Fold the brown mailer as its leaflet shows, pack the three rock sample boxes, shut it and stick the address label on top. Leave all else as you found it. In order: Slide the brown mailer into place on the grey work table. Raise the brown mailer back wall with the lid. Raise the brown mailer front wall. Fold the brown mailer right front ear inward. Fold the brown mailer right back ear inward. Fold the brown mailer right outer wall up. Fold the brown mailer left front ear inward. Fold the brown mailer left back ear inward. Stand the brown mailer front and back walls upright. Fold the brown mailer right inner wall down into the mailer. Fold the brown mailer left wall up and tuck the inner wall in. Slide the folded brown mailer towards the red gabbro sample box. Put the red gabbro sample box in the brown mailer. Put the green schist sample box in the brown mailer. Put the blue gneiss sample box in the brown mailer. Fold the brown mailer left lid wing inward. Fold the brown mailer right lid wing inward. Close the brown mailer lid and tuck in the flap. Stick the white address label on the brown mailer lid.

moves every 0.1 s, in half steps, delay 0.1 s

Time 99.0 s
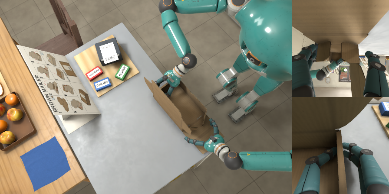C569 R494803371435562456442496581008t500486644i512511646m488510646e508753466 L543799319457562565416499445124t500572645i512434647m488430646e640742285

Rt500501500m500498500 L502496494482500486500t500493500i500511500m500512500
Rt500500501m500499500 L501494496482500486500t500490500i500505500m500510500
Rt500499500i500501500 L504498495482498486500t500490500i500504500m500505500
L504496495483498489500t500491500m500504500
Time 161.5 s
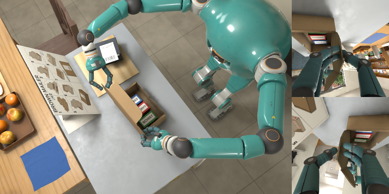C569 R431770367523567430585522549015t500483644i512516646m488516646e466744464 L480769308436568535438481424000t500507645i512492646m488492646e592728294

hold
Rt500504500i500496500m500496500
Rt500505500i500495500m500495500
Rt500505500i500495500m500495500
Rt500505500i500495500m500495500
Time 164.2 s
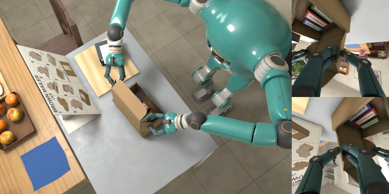C569 R445771371491558419598490483000t500493644i512506646m488508647e470738489 L486771320419558507499510400000t500506644i512492646m488492646e602715296

R519506490487526478500 L496508522527474509500t500488495i500512495m500512495e495542485
R514506491488520480500 L495510517520480508500e495544485
R511508494489514485500t500513494i500488495m500485493 L497512518515486506500e493556484
R510510496492512488500 L499514519513490505500i500514494m500514493e497576481
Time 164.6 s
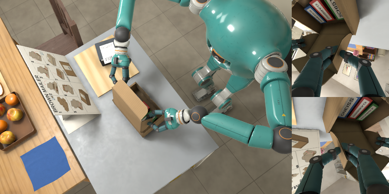C569 R448772369486552416591473468000t500494644i512507646m488509647e471737492 L485771323415552502514527405000t500506644i512491647m488491647e602723293

R512514498490510492500 L502518516512492509500e502600479
R512520503489508496500e501506503 L506522517509494510500e507608483
R514526508490504498500e500516515 L510530517504498510500e511606489
R517538511488500504500e504534521 L516540519499502513500e517602496
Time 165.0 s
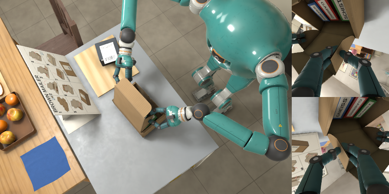C569 R452774370483546413587466465000t500494644i512508647m488509647e472737494 L486774326411546500518534408000t500506644i512491648m488490647e602742290

R518546514486498507500e506548524 L520548519497502514500e521596502
R517550516488498508500t500511496i500486493m500483492e507564526 L519552518495502513500t500490496i500515492m500516493e521590506
R513546512493498508500e506564522 L514546514494502510500e518574509
R506528507 L507530509
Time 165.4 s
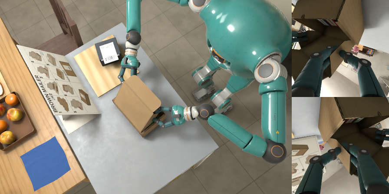C569 R456782373482536409590468470000t500494644i512508648m488510647e473747500 L491782330407536499514532406000t500505643i512491648m488490647e607761290

R499514502500500500500
R498508499
hold
R500500500500500500500
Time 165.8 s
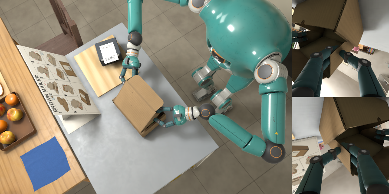C569 R457784374481534408590469470000t500494644i512508648m488510647e474752501 L491783331406534498513530406000t500505643i512491648m488490647e608766290

Lt500491496i500516491
L497508501503502497500
hold
R500500500500500500500
hold
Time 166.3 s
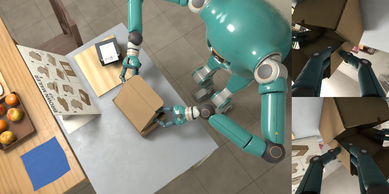C569 R457784374481534408590469470000t500494644i512508648m488510647e474752502 L491783331406534498513531406000t500506643i512491647m488490647e608766290

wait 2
Rt500508496i500488493m500485493
Rt500503499i500495498m500494498 Lt500491497m500516492
Rt500499500i500501500m500501500
Rt500498500i500502500m500502500
Rt500497500i500503500m500503500
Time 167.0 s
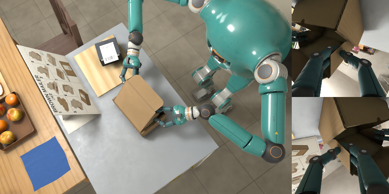C569 R457784374481534408590469470000t500492644i512509648m488511648e474753502 L491783331406534498513531406000t500506643i512491647m488490647e608766290

Rt500496500i500504499m500504499
Rt500489501i500510499m500508499
Rt500488501i500508499m500506499
Rt500490501i500505500m500503500 Lt500492497i500516491
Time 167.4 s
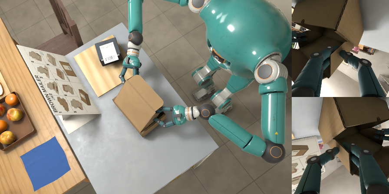C569 R457783374481534408590469470010t500487644i512514647m488515647e474752502 L491783331406534498513531406000t500506643i512491647m488490647e608766290

Rt500498501i500501500
Rt500501500
Rt500502500
R499502502
R514506514501500498500t500501500
R531510530503500497500e515514532
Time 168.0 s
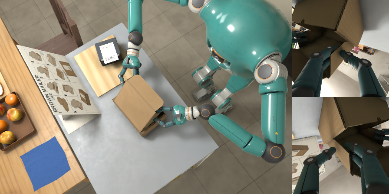C569 R457784374481534408590469470021t500480645i512518647m488518647e474753502 L491783331406534498513531406000t500506643i512491647m488490646e608766290

R532506539504498495500e519504538
R525500540504494495500t500497500i500503500m500503500e519478533
R513498531506492496500t500488500i500511500m500511500e513452522
R499496525509492495500t500486500i500514500m500514500e508444512
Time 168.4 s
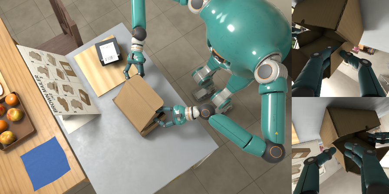C569 R463785382484537408590467471021t500480645i512519647m488519647e478752509 L491783331406534498513531406000t500506643i512491647m488490646e608766290

R489492522509492495500t500489500
R487492521509492495500
R482492519510492496500t500499500i500501500m500501500 Lt500492498i500517490
R478486517511490500500
